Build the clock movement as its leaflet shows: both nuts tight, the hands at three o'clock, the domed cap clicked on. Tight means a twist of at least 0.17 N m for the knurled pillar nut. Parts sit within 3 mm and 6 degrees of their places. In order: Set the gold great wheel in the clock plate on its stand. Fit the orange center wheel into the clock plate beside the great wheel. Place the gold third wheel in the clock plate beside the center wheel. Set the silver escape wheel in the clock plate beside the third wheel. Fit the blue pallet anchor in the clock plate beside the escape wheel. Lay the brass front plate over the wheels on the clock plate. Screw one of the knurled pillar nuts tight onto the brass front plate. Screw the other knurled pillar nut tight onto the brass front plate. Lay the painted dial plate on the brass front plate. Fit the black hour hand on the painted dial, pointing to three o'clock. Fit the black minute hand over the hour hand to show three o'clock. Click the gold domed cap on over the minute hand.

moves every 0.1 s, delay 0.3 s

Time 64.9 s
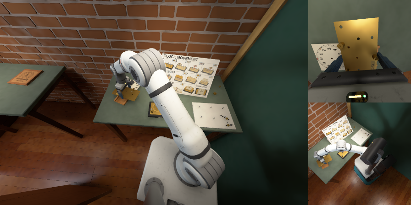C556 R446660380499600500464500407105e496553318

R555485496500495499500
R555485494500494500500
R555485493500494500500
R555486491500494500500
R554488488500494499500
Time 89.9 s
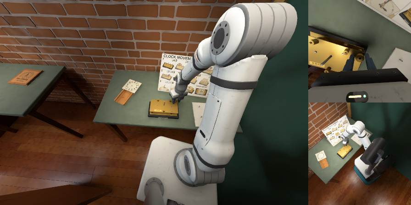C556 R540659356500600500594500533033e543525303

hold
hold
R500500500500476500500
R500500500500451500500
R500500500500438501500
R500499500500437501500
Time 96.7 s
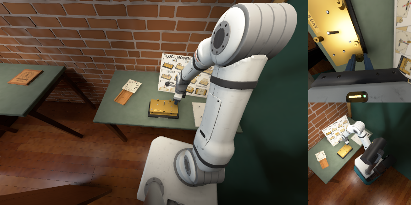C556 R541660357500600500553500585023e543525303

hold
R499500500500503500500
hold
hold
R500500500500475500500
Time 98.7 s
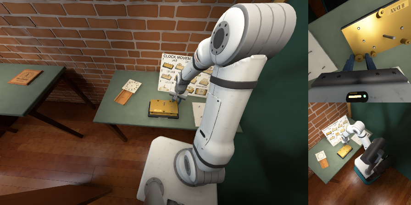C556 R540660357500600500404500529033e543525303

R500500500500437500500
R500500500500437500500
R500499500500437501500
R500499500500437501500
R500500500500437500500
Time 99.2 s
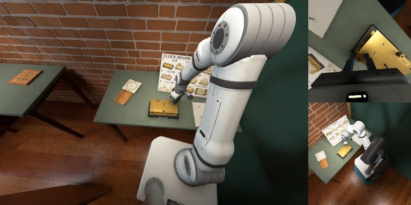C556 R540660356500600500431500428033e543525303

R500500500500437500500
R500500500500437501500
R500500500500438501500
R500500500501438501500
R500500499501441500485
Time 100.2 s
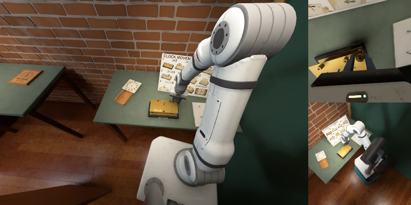C556 R540660356500600500596500474027e543525303

R499500501500501500493
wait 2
R499500501501525500500
R499500501501549500500
R499500501500563500500
R499500501500564500500
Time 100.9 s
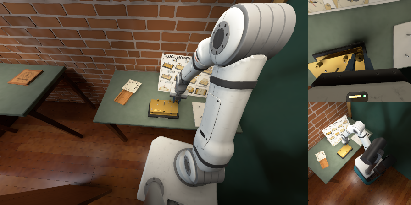C556 R540660356500600500597500476024e543525303

R500500501500564500500
R500500501500564499500
R500500500500564499500
R500500500500563500500
R500500500500563500500
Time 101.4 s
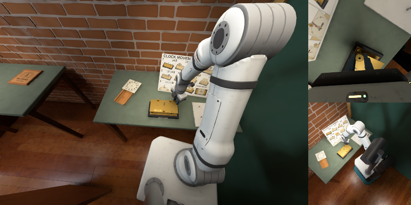C556 R540660356500600500536500407024e543525303

R500500500500563500500
R500500499500563499500
R500500499500563500500
R499500499500563500500
R499500499499563500500
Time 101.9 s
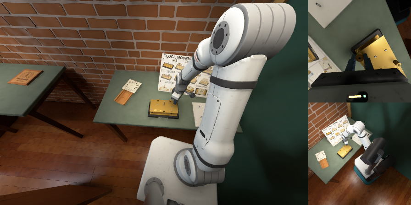C556 R540660357500600500425500434024e543525303

R499500499499563500500
R499500499500563500500
R499500499500563500500
R498500499500563500500
R498500499500563500500
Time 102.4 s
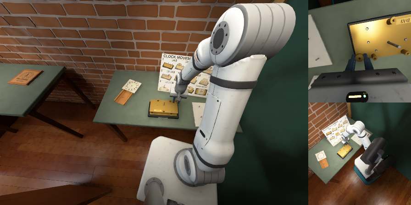C557 R541660357500600500403500526024e543525303

R498500499500563500500
R498500500500563500500
R498500500500563500500
R498500500500563500500
R498500500500563500500
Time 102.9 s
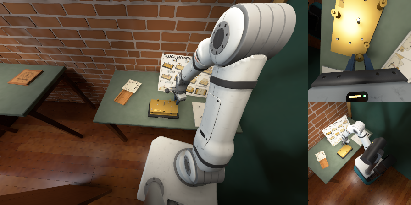C556 R541660357500600500479500598024e543525303

R498500500500563500500
R498500501500559500515
R498500501500539500510
hold
hold
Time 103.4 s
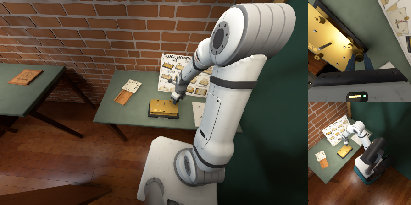C556 R541660356500600500577500563024e543525303

hold
hold
hold
hold
R500500500500476500500
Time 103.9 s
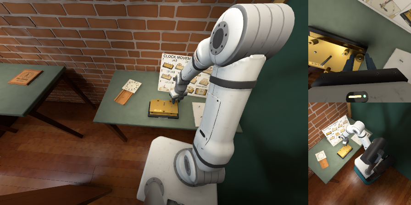C556 R540660357500600500594500534034e543525303

R500500500500452500500
R500500500500438501500
R500500500500437501500
R501500500500437501500
R500500500501437500500
R500500499500437500500
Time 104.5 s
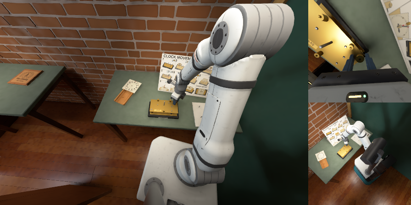C556 R540660357500600500555500583034e543525303

R500499499500437500500
R500499500500438501500
R500500500500438501500
R500500500500437500500
R500500500500437500500
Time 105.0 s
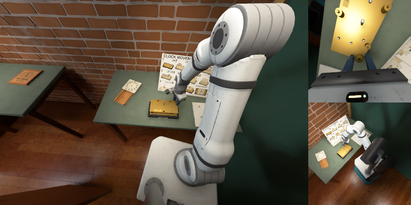C556 R540660356500600500451500587034e543525303

R500500500500437500500
R500500500500437501500
R500500500500437500500
R500500500500437500500
R500500500500437500500
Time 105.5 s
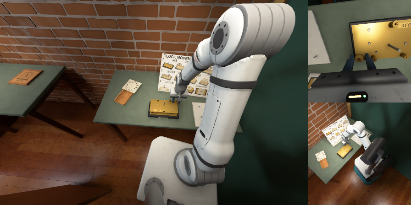C556 R540660357500600500400500497034e543525303

R500500500500437500500
R500499500500437500500
R500499500500437501500
R500500500500438501500
R500500500500438500500
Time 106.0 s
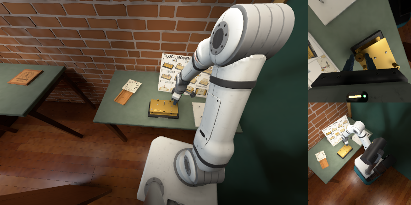C556 R540660357500600500457500410034e543525303

R500500500500437500500
R500499500500437500500
R501500500500437501500
R500500500500441501466
R500500500500461500500
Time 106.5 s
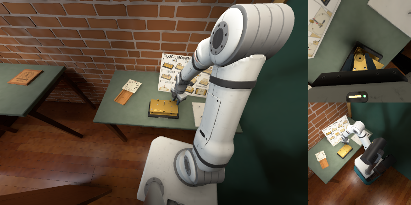C556 R540660357500600500561500420034e543525303

hold
hold
hold
hold
hold
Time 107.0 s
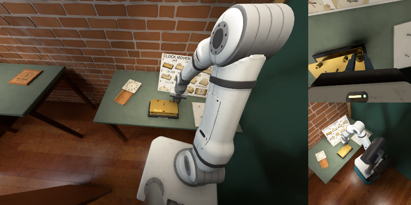C556 R540660357500600500597500476024e543526304

hold
R499500500500522500500
R499500500500545500500
R499500500501557500500
R499500500500559500500
R499500500500559500500
R499500500500559500500
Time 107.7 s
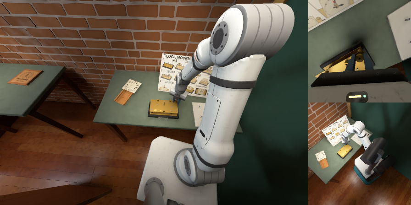C556 R541660357500600500581500441024e543526304

R499500500500558499500
R499500500500558499500
R499500500500559500500
R499500500500559500500
R499500500500559500500
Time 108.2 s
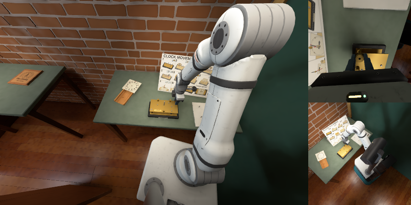C556 R541660357500600500495500400024e543525303

R499500500500558500500
R499500500500559500500
R499500500500559500500
R499500500500559500500
R499500500500558499500
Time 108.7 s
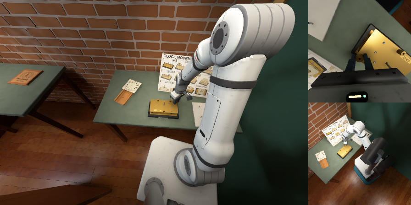C556 R541660356500600500413500451024e543525303

R499500500500558499500
R499500500500557500500
R499500500500549500500
R499500500500540500500
R499500500500534500500
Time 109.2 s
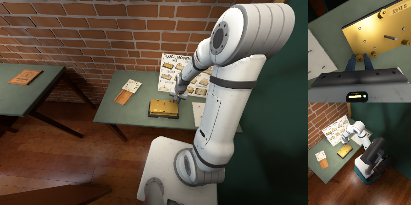C556 R540660356500600500412500547024e543525303

R499500500500533500500
R499500501500533500500
R500500501500533500500
R500500501500533500500
R500500500500531500500
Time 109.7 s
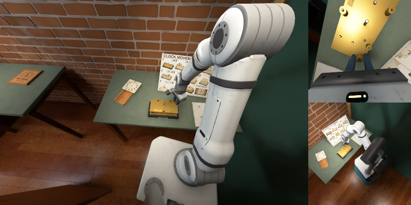C556 R540660356500600500459500591024e543525303

R500500500500520500500
hold
R500500500500502500500
hold
hold
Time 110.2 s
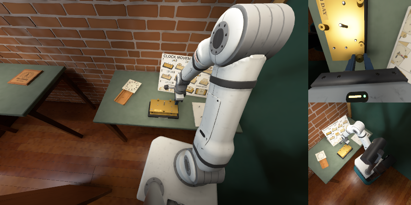C556 R540660356500600500503500600024e543525303

R501500500500500500515
R501499500500500500512
R501495500
R501490500
R504484500500496500500
R509482499500492500500
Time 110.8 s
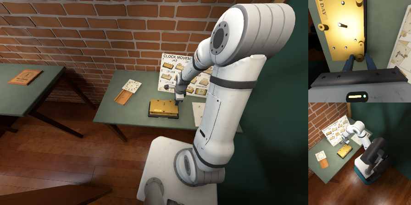C556 R541660356500600500504500600038e543525303

R516485500500486500500
R522491500500480500500
R528496500500474500500
R534498500500470500500
R540499500500467500500
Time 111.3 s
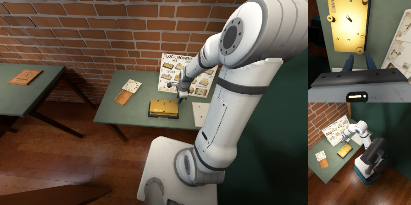C556 R545653357500600500490500599036e545523298

R544501501500465500506
R546502502500464500500
R546502505500465500500
R547503509500465499500
R549504513500464499500
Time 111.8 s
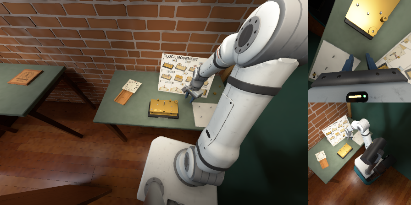C556 R564652357499600500439499579041e553523298

R549504515500464499500
R549504517500464500500
R548505518500464500500
R549506519500464500500
R546506521501465500500
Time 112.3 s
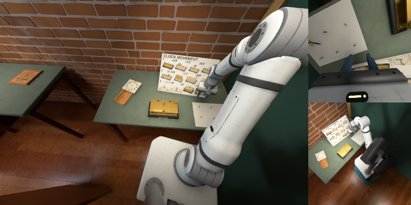C556 R588654362500600500404500529042e564527303

R543506524501466499500
R540507526501466499500
R538508528500465499500
R536509528500465500500
R533510528500466500500
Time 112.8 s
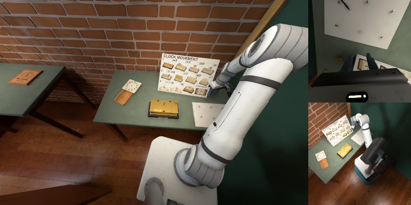C556 R611657373500600500405500469042e577536311

R527511523501469500500
R521512518501473500500
R515514513501479500500
R511516510501484500500
R507514505500489499500
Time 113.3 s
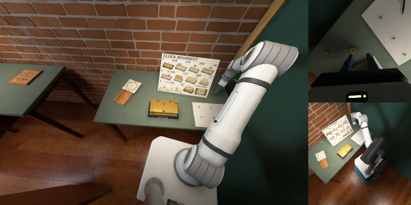C557 R628662386500600500438499422042e587550321

R503510502500493499500
hold
hold
hold
hold
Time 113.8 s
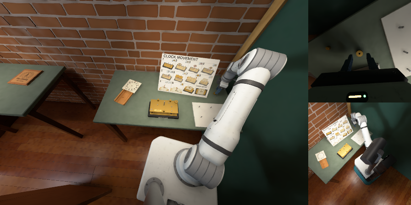C556 R632668390500600500457500410042e591557325

hold
R499504500
R499509500501500501500
R499514500
R500516500
R500514500
R500511500
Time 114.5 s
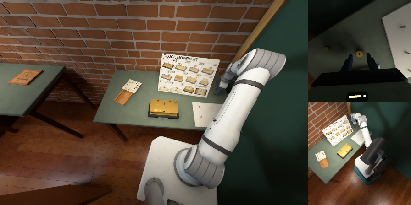C556 R632670390500600500457500410042e591558325

R500506500
hold
hold
R500500500500500500460
R500500500500500500460
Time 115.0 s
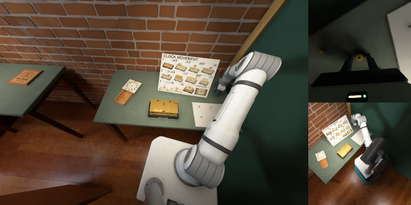C556 R632677390499600501457500410042e592562327

R500500500500500500460
hold
hold
hold
R500496500
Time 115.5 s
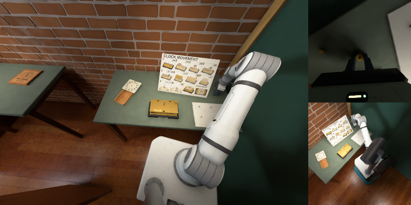C556 R632677390499600501457500410024e592562327

R500491500
R499481497500498500500
R496471492500497500500
R491464483500495500500
R485464471500494500500
R479470460500493500500
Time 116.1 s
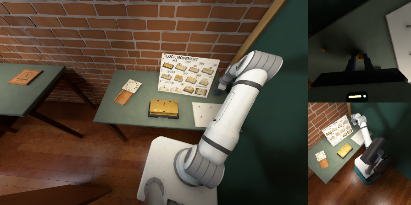C557 R631673390499600501457500410024e592560326

R475478453499493500500
R472485450499492500500
R472491449499493501500
R471494449500493501500
R469495450500494500500
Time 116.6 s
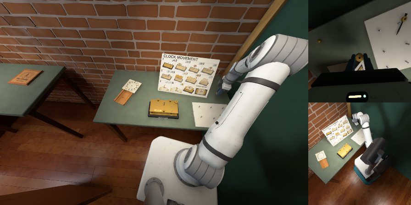C556 R623658375500600501467501406024e584541313

R465495452499493500500
R462495455499493500500
R458495461499493501500
R452494469500494501500
R447493477500495500500
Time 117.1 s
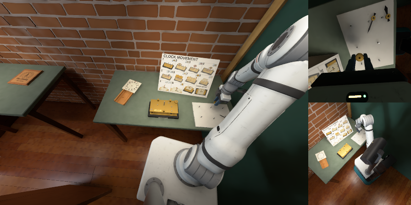C556 R606654347500600501480501402024e572525294

R444493485500495500500
R443494490500494500500
R442494493499493501500
R442494493499493501500
R442493493500494501500
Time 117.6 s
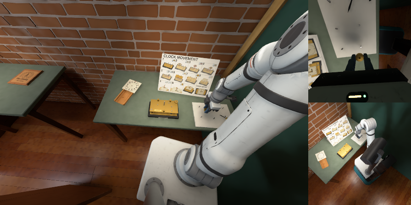C556 R584652335500600501489501401024e560518284

R442493495500494501500
R442493499500494501500
R441494503500494501500
R441494505500493501500
R441493508500492501500
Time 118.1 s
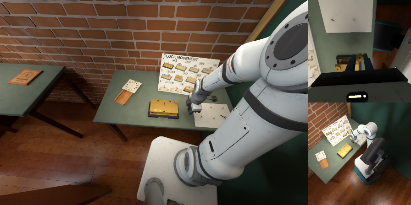C556 R555649331500600501500501400024e548515276

R442494510500492501500
R442494513500493501500
R441495514500493501500
R442498514500492501500
R443504513500491501500
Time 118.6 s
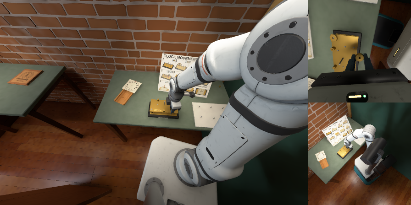C556 R526646333500600501513501401024e540515275

R451511512500492501500
R464519509500494501500
R479522506
R491519503500498501500
R497512501
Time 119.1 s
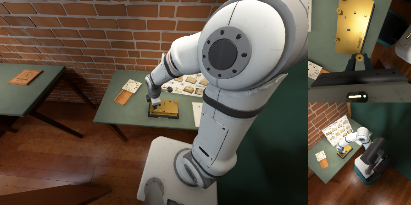C556 R498646338500600501527501404024e529519284

R500506500500500500500
hold
hold
hold
hold
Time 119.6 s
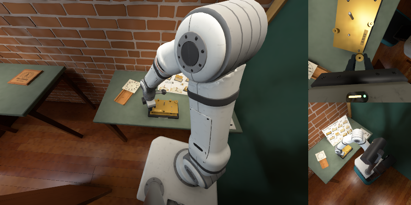C556 R493654340499600500530501405024e523522291

R501500501
R502501501
R503502502
R504502502
R504502502
R504503501
R503503501
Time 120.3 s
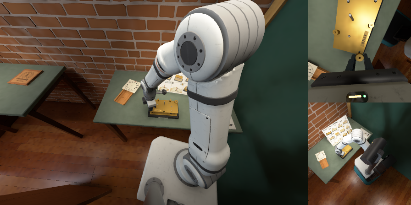C556 R494655341500600500530501405024e523523292

R502503501
R501504501
R500504500
R500504500
R500504500
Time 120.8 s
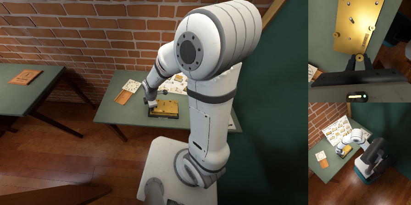C556 R495656341500600500530501405024e523523293

R500503500
hold
hold
hold
R500500501500523500500
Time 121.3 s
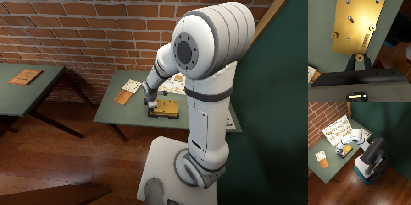C556 R495658341500600500530500405024e523524294

R500500501500546500500
R500500500500559500500
R500500500500561500500
R500500500500561500500
R500500500500560500500
R500500500500560500500
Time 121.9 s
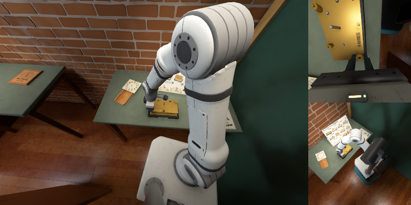C556 R495658341499600500480500402024e523524295

R500500500500560500500
R500500500500560500500
R500500500499560500500
R499500500499561500500
R499500500500561500500
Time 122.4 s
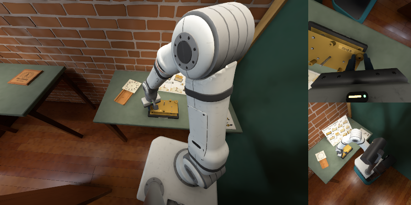C556 R495658341499600501405499469024e523524295

R499500500500560500500
R499500500500560500500
R499500500500560500500
R499500500500560500500
R499500500500560500500
